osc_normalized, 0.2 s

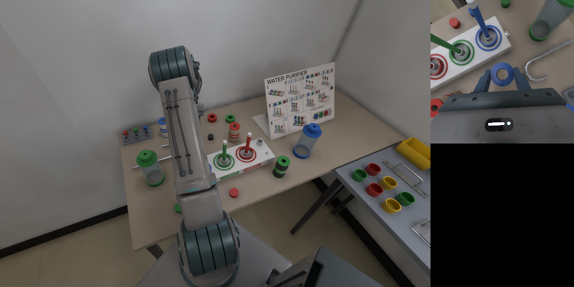R 430 -330 986, -30 39 -87, 80 60 0, 50. Base. Head -52 49. Camera -29 88 1610, 40 -52 -75, -79 -61 0

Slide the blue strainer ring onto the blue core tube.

[-0.157, 0.111, 0.229, -0.002, 0.011, 0.185, 0.15, 0.000, 0.000, 0.000, 0.000, 0.000]
